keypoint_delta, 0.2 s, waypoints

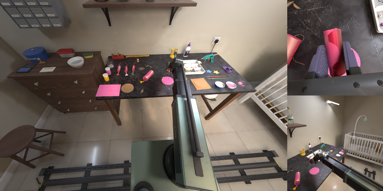R 243 535 758, -3 72 70, 100 0 4, 29. Base. Camera 678, 0 78 62, 100 0 0

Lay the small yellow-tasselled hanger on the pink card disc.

R500518500504499500495499500 B500500500
